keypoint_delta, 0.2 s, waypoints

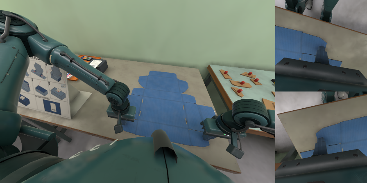R 304 429 135, 0 100 1, -98 -1 18, 0. L -65 429 204, -1 100 0, -98 -1 19, 0. Base. Head 12 46. Camera 444, 0 72 70, 100 0 0

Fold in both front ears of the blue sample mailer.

R516511498502500498502500498 L516511498502500498502500498
